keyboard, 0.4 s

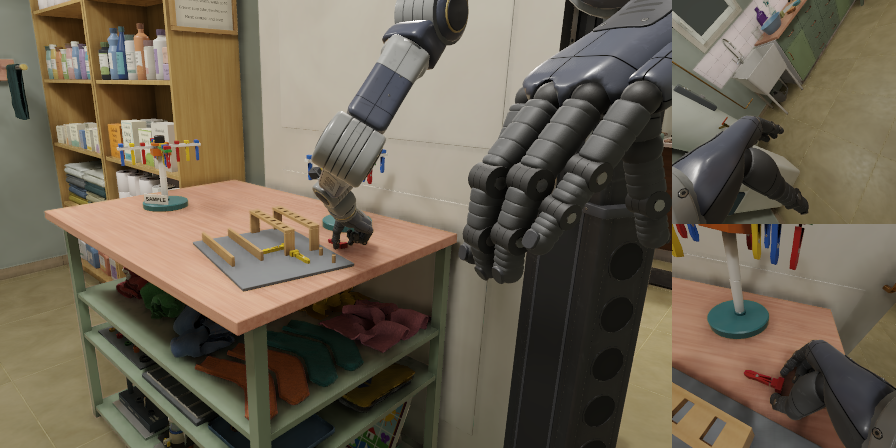R 22 400 1184, -27 89 37, 81 0 59, 17, tips 15 24 125, 15 69 125, 7 43 74, -10 40 66, -22 39 59. L 135 86 266, 0 100 0, 96 0 27, 96, tips 15 12 123, 21 -106 124, 4 -106 125, -13 -107 122, -28 -104 102. Base. Camera 1215, 0 28 96, 100 0 0

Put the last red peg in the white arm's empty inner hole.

R> x11 thumb 0 7 0 index 0 -10 0
